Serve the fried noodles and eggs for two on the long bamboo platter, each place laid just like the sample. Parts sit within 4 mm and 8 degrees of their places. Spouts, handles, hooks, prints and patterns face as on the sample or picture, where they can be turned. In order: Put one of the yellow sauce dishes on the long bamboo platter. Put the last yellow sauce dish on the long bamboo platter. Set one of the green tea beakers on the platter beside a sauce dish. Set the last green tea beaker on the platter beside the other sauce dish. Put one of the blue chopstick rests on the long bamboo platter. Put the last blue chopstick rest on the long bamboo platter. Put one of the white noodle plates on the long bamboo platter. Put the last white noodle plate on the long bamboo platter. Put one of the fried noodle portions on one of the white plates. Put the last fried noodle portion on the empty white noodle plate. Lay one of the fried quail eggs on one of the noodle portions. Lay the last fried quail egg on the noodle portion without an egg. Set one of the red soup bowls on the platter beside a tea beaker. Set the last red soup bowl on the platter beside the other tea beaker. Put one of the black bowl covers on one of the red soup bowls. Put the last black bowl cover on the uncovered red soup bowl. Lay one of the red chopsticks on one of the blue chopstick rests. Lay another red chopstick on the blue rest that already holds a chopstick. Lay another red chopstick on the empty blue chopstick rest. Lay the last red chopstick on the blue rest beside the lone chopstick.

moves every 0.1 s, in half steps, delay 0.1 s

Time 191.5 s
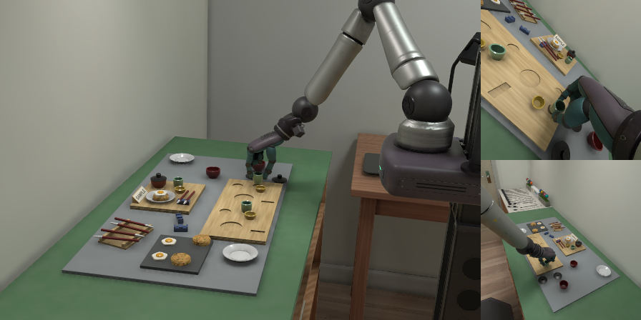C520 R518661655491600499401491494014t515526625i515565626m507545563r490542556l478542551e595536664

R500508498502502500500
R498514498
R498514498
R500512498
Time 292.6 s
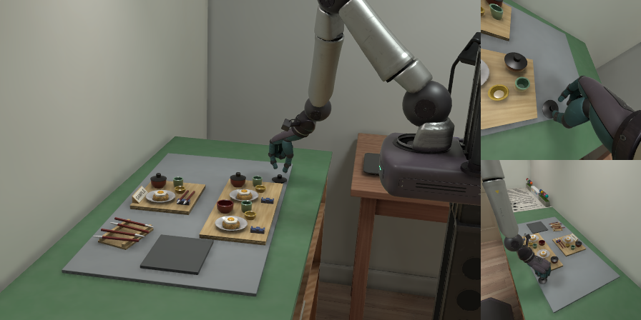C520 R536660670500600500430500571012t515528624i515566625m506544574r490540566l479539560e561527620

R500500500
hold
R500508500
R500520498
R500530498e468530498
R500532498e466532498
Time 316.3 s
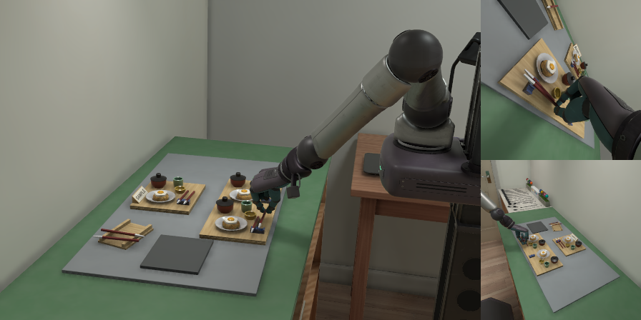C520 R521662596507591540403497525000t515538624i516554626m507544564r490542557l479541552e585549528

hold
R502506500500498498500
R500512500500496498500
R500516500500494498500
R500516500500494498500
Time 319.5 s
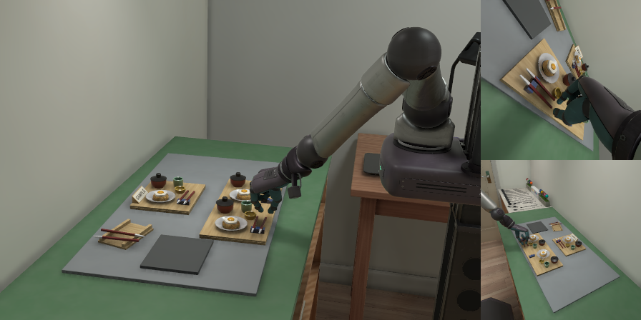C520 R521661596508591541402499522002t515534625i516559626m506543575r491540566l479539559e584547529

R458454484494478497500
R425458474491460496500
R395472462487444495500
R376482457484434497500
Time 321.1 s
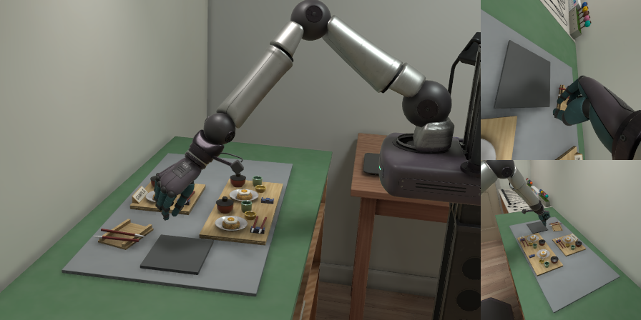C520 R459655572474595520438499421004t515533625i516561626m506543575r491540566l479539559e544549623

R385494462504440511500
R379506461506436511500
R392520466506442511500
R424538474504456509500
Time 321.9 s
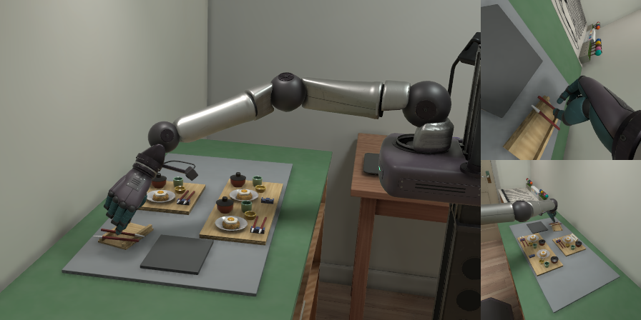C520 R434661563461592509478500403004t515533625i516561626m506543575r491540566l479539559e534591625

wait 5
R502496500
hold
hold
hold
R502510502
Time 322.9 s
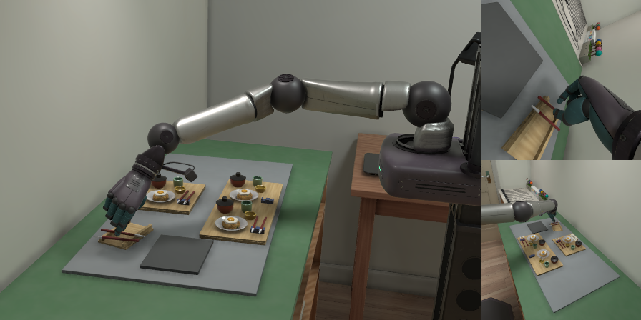C520 R434661563461591509478500403004t515533625i516561626m506543575r491540566l479539559e534592625

R500522502
R500530502
R500528502
R502518502
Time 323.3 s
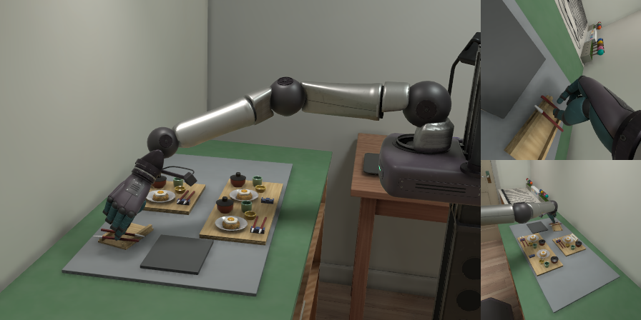C520 R433665563461591509478500403004t515533625i516561626m506543575r491540566l479539559e534594624

hold
hold
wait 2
Rt500506500i501494500
hold
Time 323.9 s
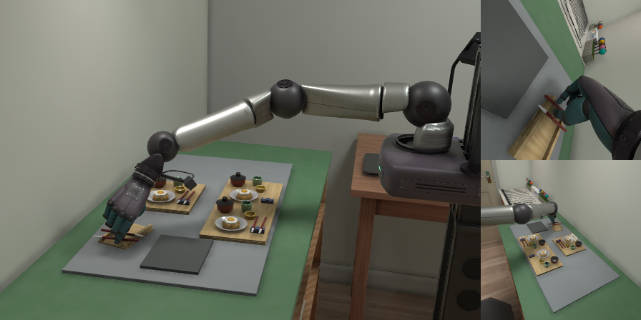C520 R434666563461591509478500403003t515533625i516560626m506543575r491540566l479539559e534595624

Rt500506500i501493500
Rt500505500i500494500
R504486503t500504499i500495498m500500499
R505468505t501508497i501492497m501500497r500500498l500501498
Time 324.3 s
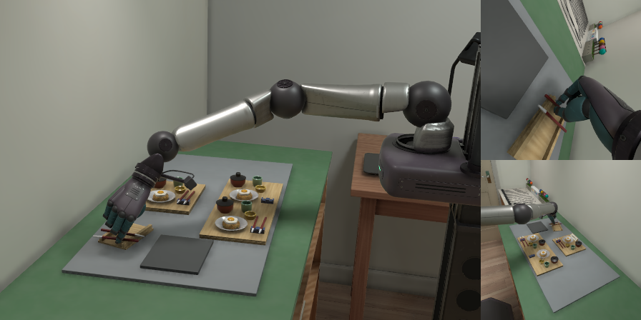C520 R434666563461591509478500403000t515538625i516555626m506543575r491540566l479539559e534595624

R519446516500492498500r500500497l501500497
R542428534501480494500t501509497i502490497m500500497l501500497
R569428557499468492500m500500497r500500497l501500498
R594444576500456490500m500500497r500500497l500500498
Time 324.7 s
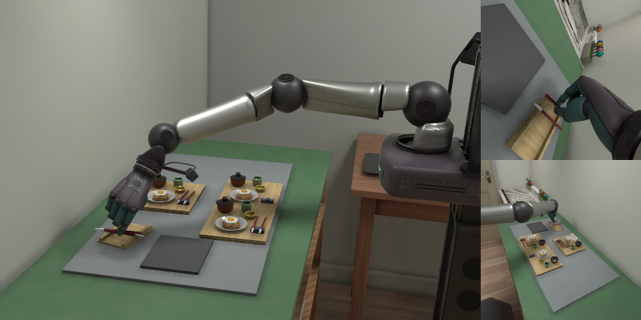C520 R437659565461592508483501401000t515539625i517554626m506543571r491540563l479539556e536589630

R610464589498448487500
R619482595498442487500m500500497r499500497l500501498e553514597
R620490597498440487500
R622496600498438489500
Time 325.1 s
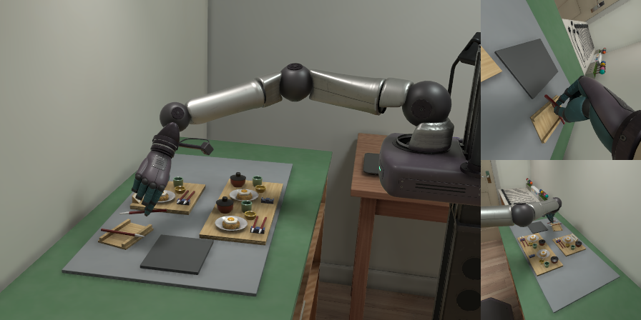C520 R453653578466594498510501400000t515539625i517554626m506543567r490540559l479540554e544589646

R622498600496438491500m500501498r500501499l500501499
R622498600495438493500
R622498600493440495500e559520566
R622500600492440497500r500501499
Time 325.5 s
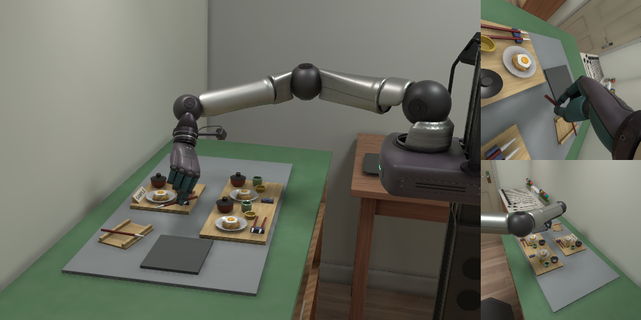C520 R472653593472595486541499409000t515539625i517554626m506544565r490541558l478541553e553590658

R624500598492440499500
R624500598492438501500
R622500598489438502500
R622500598489438502500e570508550
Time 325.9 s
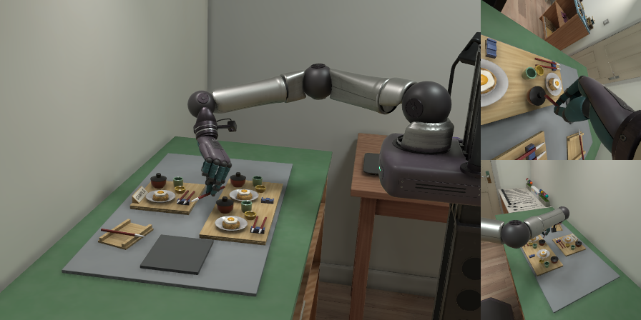C520 R491653608479594475568496427000t515539625i517554626m506544565r490542558l478541553e564592668

R622502598489440504500
R622502598487440506500
R617512595486444508500
R608528587486448510500
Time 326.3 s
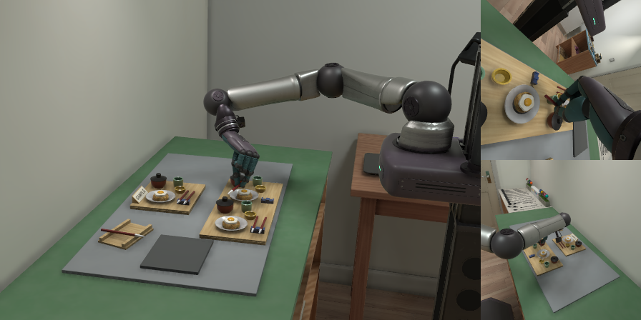C520 R510653623486592463588494453000t515539625i517554626m506544565r490542558l478541553e576592675

R587544569490458508500e560524527
R561554546493470505500
R534548525
R517532509
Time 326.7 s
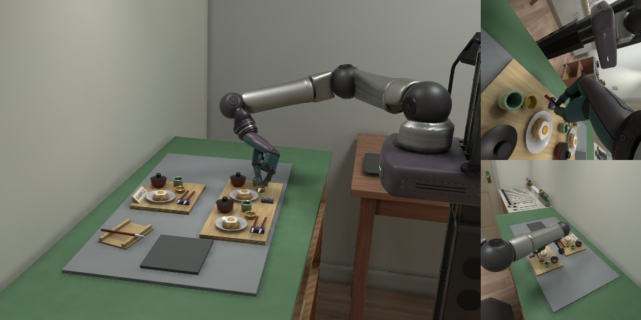C520 R523659634491589455596496473000t515539625i517554626m506544565r490542558l478541553e584596679

hold
hold
hold
hold
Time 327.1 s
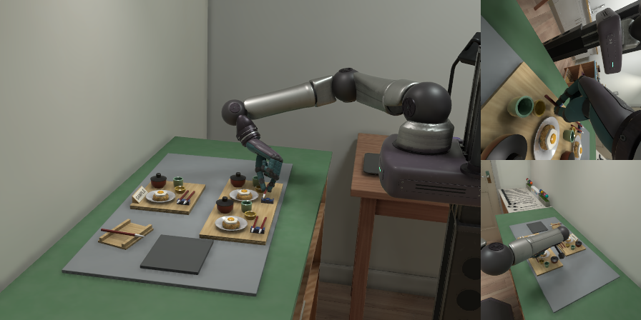C520 R524662634492589455597496475000t515539625i517554626m506544565r490542558l478541553e584597679

hold
hold
R500500498
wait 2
R500504498
R498510498
R498514498
R498516498
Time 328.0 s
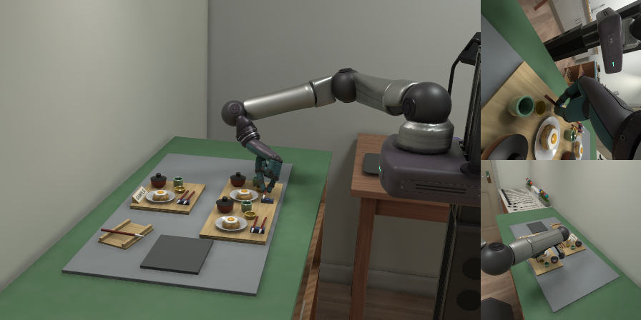C520 R524663634492589455597496475000t515539625i517554626m506544565r490542558l478541553e583598678

R500514498
R502510498t502509498i501491497r500501500
hold
hold
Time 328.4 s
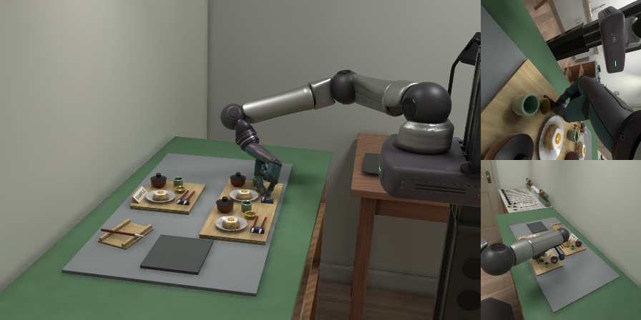C520 R523665634492589455597496475000t515539625i517554626m506544565r490542558l478541553e583599678

hold
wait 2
Rt501506498i501493498
Rt500502499i500498499
Rt500499500i500501500
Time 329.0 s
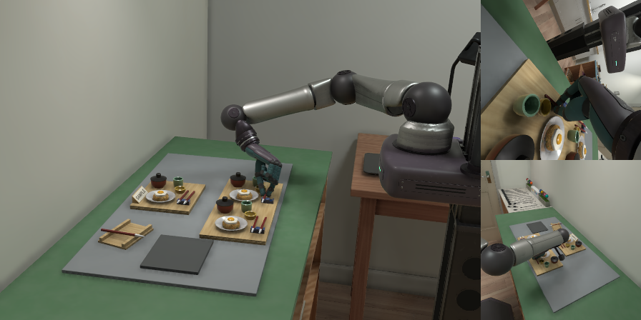C520 R523666634492589455597496475000t515539625i517555626m506544565r490542558l478541553e583599678

Rt500497500i500503500
Rt500495500i499505500
Rt500495499i499505499m500501503r500500503l500498502
Rt500497499i499503499m500501504r500500504l501498503
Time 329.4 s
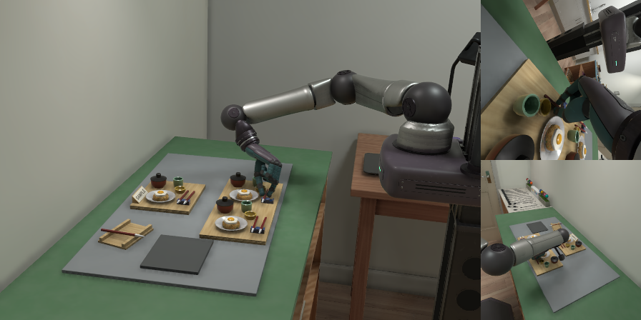C520 R523666634492589455597496475002t515535625i516558626m506544565r490542558l478541553e583599678

Rt500499500m500501504r500498506l500499505
Rt500501500m500498505l500500504
R500492498m500498504r500498503
R500484498i500499500m500499504r500500502l500500502
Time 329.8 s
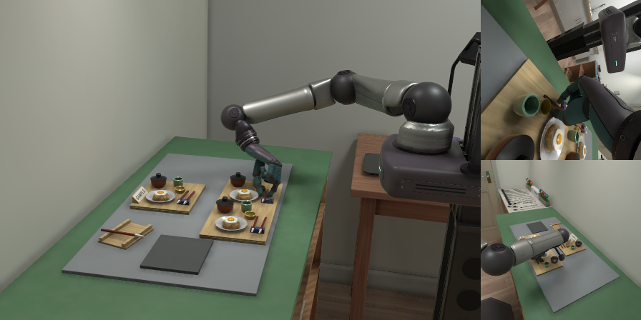C520 R523666634492589455597496475004t515533624i516561625m507544571r490540564l478539558e583599678

R500476498
R502474500
hold
Rl501500500
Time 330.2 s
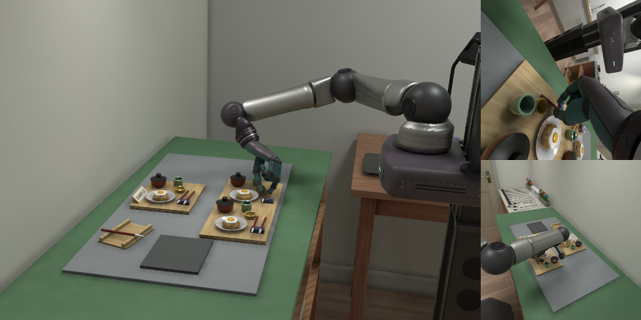C520 R523663634492589455597496475003t515534624i516560625m507544574r490541566l478539560e583597679

hold
hold
R500494498t500499500i500501500
R497478495502502500500
R490458490502506500500e496484499
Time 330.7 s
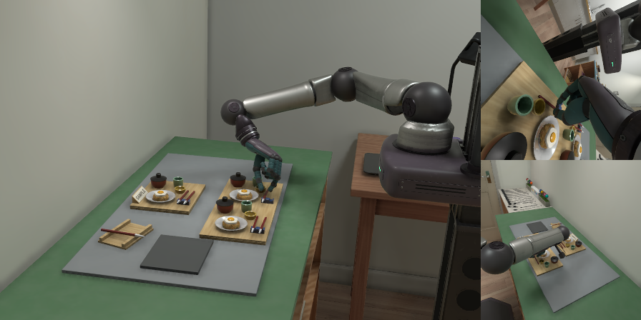C520 R523662634492589455597496475003t515533624i516560625m507544574r490541566l479539559e583596679

R464444475507516497500e474482489
R435442457510530492500e453480479
R404456437512544490500
R386474424512554488500
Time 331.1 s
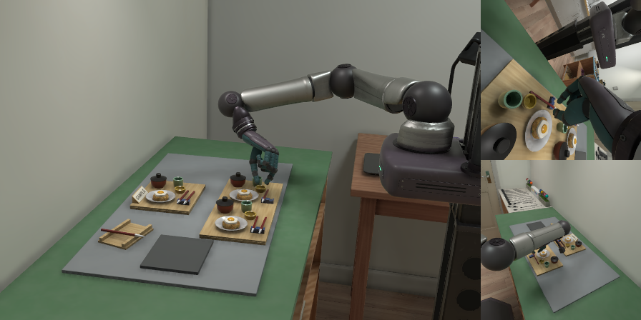C520 R517654631490591459594495465004t515533624i516560625m507544574r490541566l479539559e578593676

R375486418514560490500
R371494417514562492500
R369496417511562494500
R369498417511564496500
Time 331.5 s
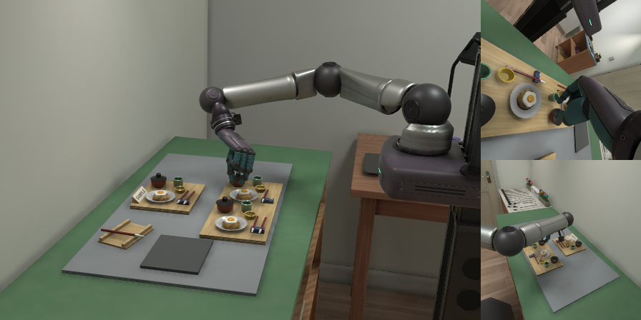C520 R497652619484594470578493438004t515533624i516560625m507544574r490541566l479539559e564591668

R369498417511564498500e428502438
R371500417510564500500
R371500417508564501500
R371500417508564503500
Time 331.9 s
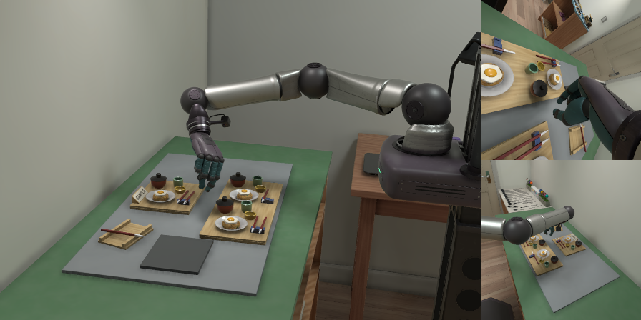C520 R476652606478596482553496415004t515533624i516560625m507544574r490541566l479539559e553591657

R369498417507566505500
R369498419506566509500
R369500419504564511500
R369500419504564513500
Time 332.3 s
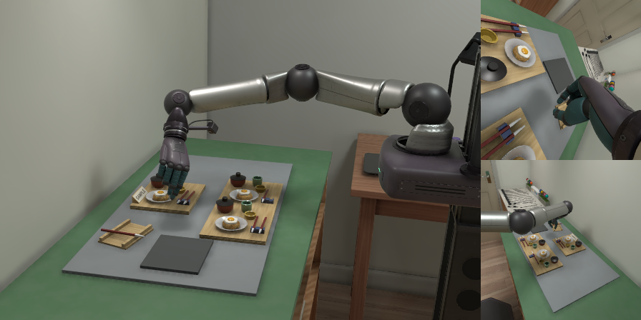C520 R456652594473596494521500402004t515533624i516560625m507544574r490541566l479539559e544589645

R369500419503564515500
R371502419503562517500
R378516425501558518500
R392532433501552516500
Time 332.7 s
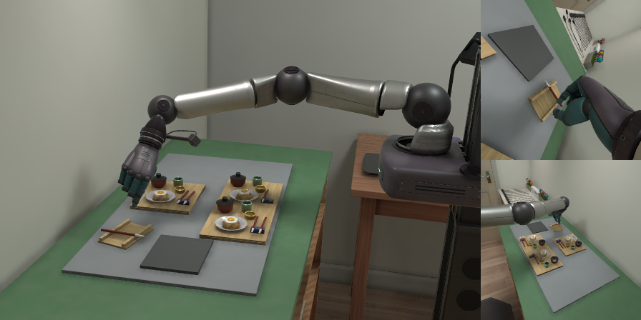C520 R435652581467594506487502401004t515533624i516560625m507544574r490541566l479539559e535589628

R422548451499538514500
R452552471500524510500
R477540490
R494524501501506504500
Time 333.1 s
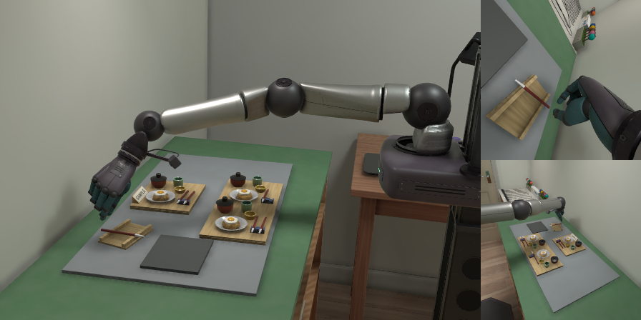C520 R422659573463592513467500406004t515533624i516560625m507544574r490541566l479539559e532595615

R500508502
hold
hold
hold
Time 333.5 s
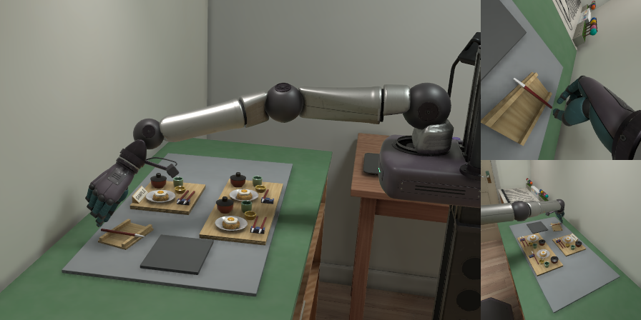C520 R421661573462591514466500406004t515533624i516560625m507544574r490541566l479539559e532595615

hold
hold
R506496503
hold
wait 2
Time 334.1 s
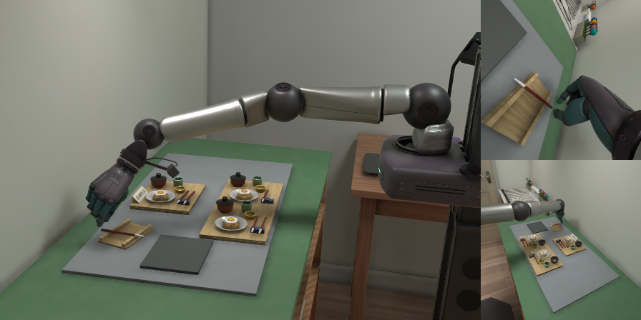C520 R421661574462591514466500406004t515533624i516560625m507544574r490541566l479539559e532595615

R504498503
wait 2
R504512501
R504524503
R504532501
R504528503
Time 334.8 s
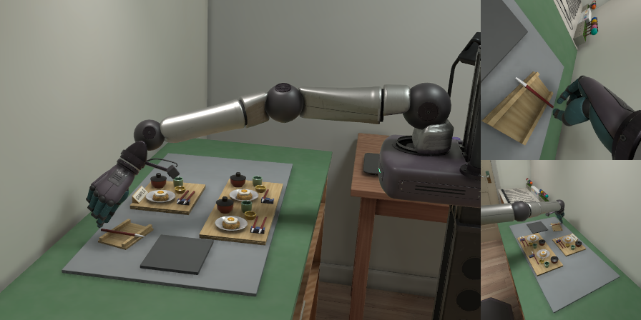C520 R422663574462591514466500406004t515533624i516560625m507544574r490541566l479539559e532597615

R504518501
hold
hold
hold
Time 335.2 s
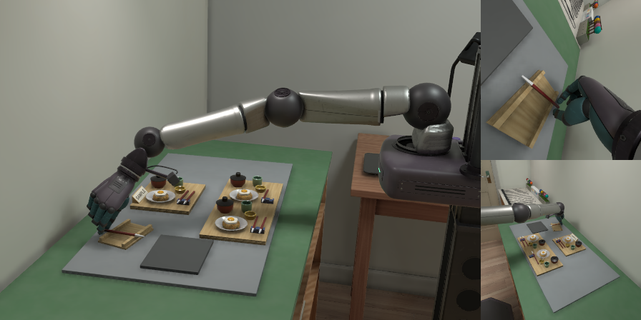C520 R422666574462591514466500406004t515533624i516560625m507544574r490541566l479539559e532599614

hold
Rt500505500i500496500
hold
Rt500505500i501496500
Rt500505500i501496500
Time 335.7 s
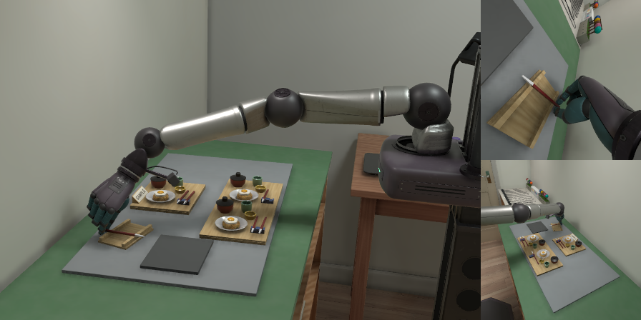C520 R422667574462591514466500406000t515537624i516557625m507544574r490541566l479539559e532599614

Rt500505500i501496500
Rt500502499i500498499
Rt501506497i501494497m500500498r500500498l500500499
Rt501507497i501493497m500500497r500500497l500500497
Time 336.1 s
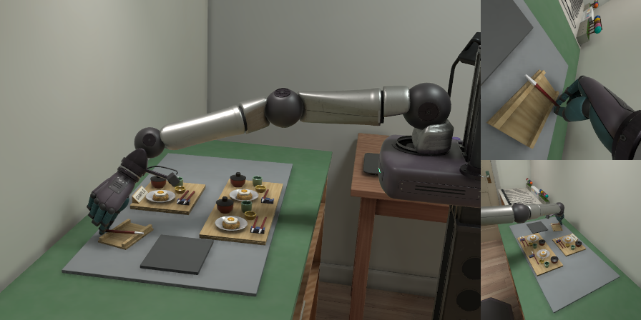C520 R422667574462591514466500406000t515539624i517555625m507544573r490541565l479539559e532599614

R504486503m500500497
R507466505500502500500m500500497r500500497l501500497
R520444514498508500500m500500497r500500497
R544426526496516497500m500500497l500501498
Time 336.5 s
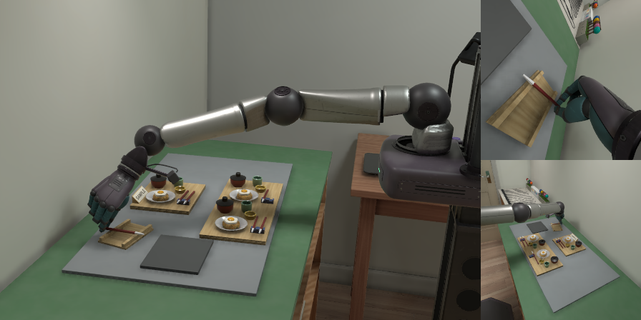C520 R422663574462591514465500407000t515539624i517555625m507544570r490540561l479539556e532595617

R571426544495526495500m500500497r500500497l500500498
R599442561493536495500
R619466573493544493500m500500497r499501498l500501498
R630486579493548493500
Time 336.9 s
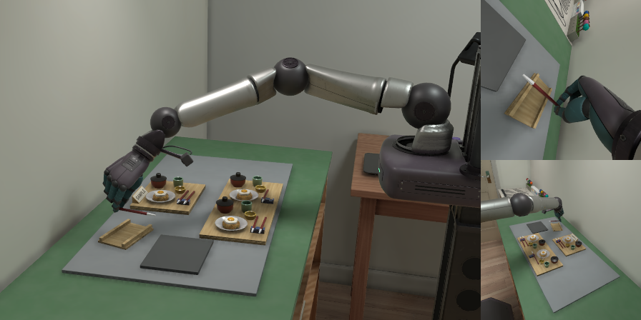C520 R434653582466592518449498414000t515539624i517555625m507544566r490541559l479540553e539575633

R636498580493550493500
R638502580493550493500r500501499
R637504582495552493500
R635502582495552493500
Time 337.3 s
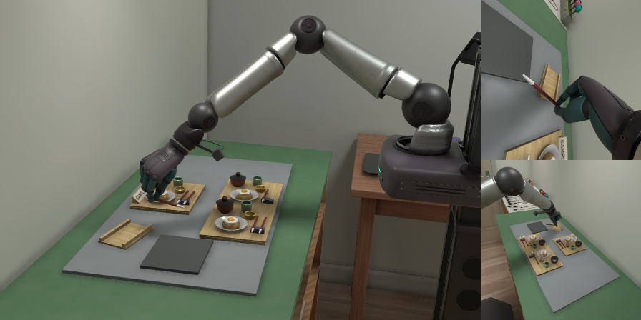C520 R455653594475594523429498430000t515539624i517555625m507544565r490542557l479541552e549548631

R633500586497554493500
R630496587499554496500
R630494587500554498500
R629494585502554498500
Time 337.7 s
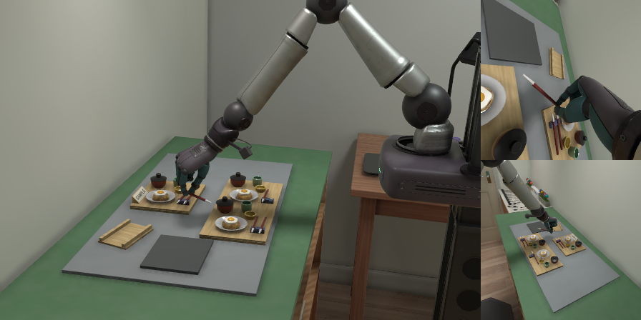C520 R476653608484595527412499453000t515539624i517555625m507544565r490542557l479541552e556530610

R629494585504554499500
R629496585506552499500
R629498583506552499500
R631500581508552499500
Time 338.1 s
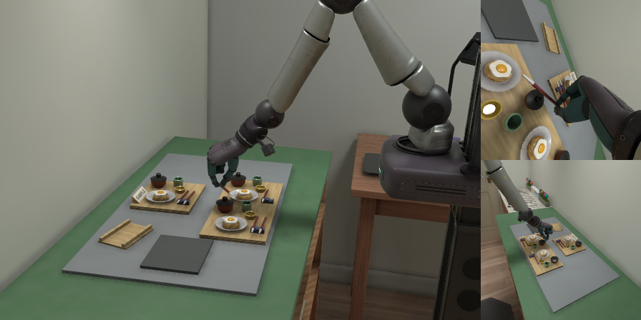C520 R496653621493595532402499479000t515539624i517555625m507544565r490542557l479541552e561524595

R631502581508552499500
R631502581510550502500
R628510579510548502500
R618526575512546502500
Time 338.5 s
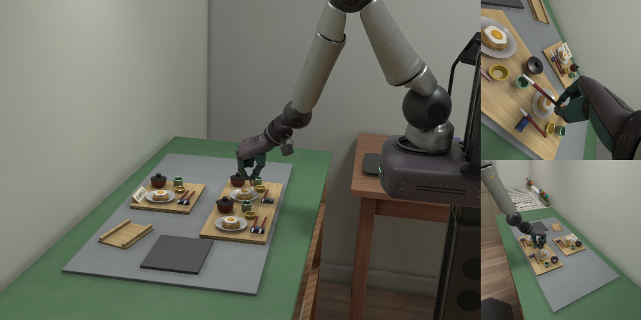C520 R519653635502593537401498510000t515539624i517555625m507544565r490542557l479541552e563523587

R599542561510538500500
R567552543508526499500
R540548524e446558484
R520534512502506500500e463542489
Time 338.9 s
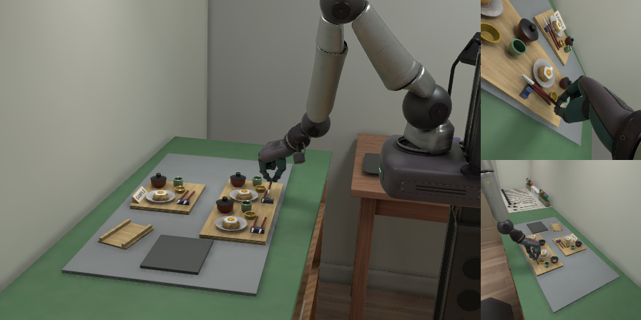C520 R529660642507592539403497524000t515539624i517555625m507544565r490542557l479541552e556531583

Re481524492
hold
hold
hold
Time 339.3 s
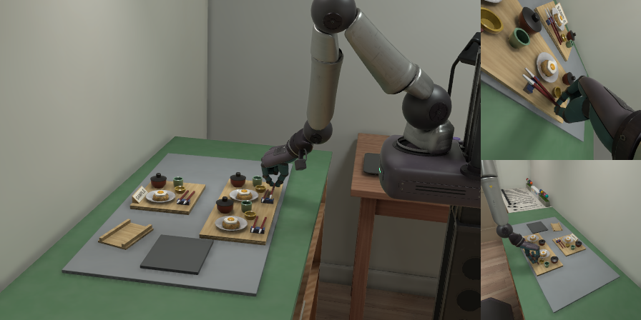C520 R530662642507592540403497525000t515539624i517555625m507544565r490542557l479541552e553534582

hold
hold
R500500500
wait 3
R502506502
R504510503502500500500
R504516503
R504516501
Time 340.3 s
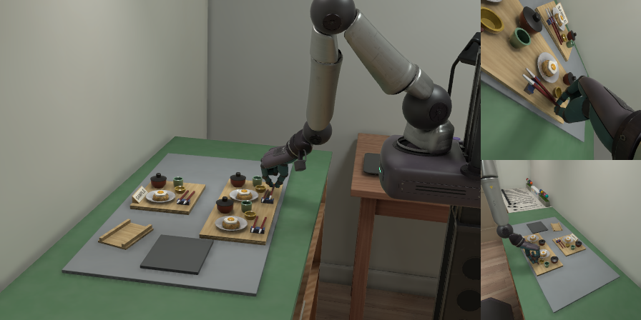C520 R530663642508591540403497525000t515539624i517555625m507544565r490542557l479541552e552536582

R502514500
R502510500
hold
hold
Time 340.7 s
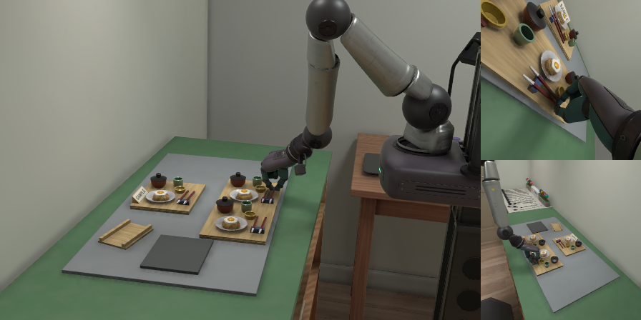C520 R530665642508591540403497525000t515539624i517555625m507544565r490542557l479541552e550538581

hold
R502500502t501505499i500495499
Rt500502500i500498500
Rt500499500i500501500
